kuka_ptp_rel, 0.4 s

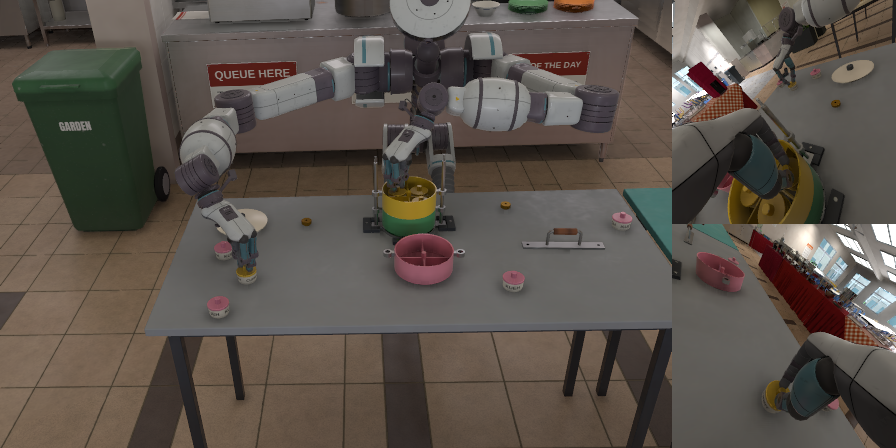R joints 122 58 -83 60 116 -64 -49, 901 -510 52, 3 4 -100, 71 71 5, 0, tips 21 45 153, 24 74 155, 9 53 86. L joints 129 31 -84 124 63 -72 58, 624 -113 120, 4 -4 -100, -78 63 -6, 1, tips 22 -42 152, 25 -71 154, 9 -56 78. Torso joints 281. Camera 2251 -185 1001, -85 -6 -53, -4 100 -4

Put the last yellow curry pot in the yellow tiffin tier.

R: PTP_REL {A1 0.43, A2 0.06, A3 0.17, A4 0.28, A5 -0.30, A6 -0.40, A7 0.52}
R: SET_middle({middle_x 0.0, middle_y 0.2, middle_z -4.0})
L: PTP_REL {A1 0.09, A2 0.04, A3 0.10, A4 0.03, A5 0.14, A6 -0.06, A7 -0.03}
L: GRIP(0.0)
L: SET_thumb({thumb_x -1.4, thumb_y 6.6, thumb_z 1.5})
L: SET_index({index_x -1.2, index_y -6.4, index_z 1.8})
